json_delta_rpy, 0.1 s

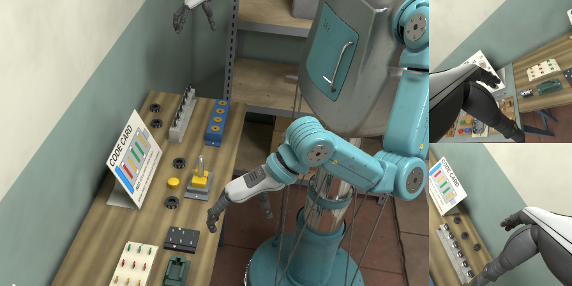R 377 -402 1138, 0 0 -100, 100 0 0, 96, tips 15 -12 123, 21 106 124, 4 106 125. L 453 394 1114, 0 0 -100, -100 0 0, 96, tips 15 12 123, 21 -106 124, 4 -106 125. Base. Camera 692 1009 1833, -21 -75 -63, -97 24 5

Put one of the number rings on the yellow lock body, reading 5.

{"base": {"forward": 20.0, "left": 8.2, "turn_left": 0.0}}
